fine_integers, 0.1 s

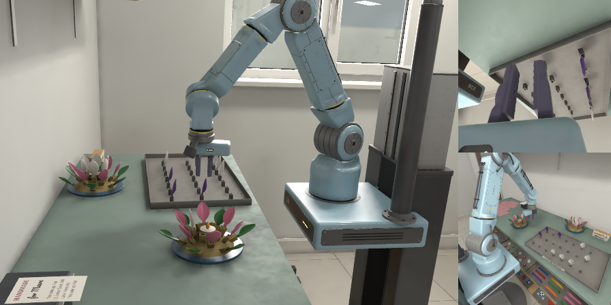R 476 85 133, -1 -6 -100, 99 -16 0, 19. Base. Camera 580 1236 508, -15 -95 -27, -99 14 4
47630,8513,13261,23675,20074,-668,1900,0,0,0

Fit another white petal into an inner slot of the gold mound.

46031,2479,13063,23529,19947,-324,1900,-2,3,0
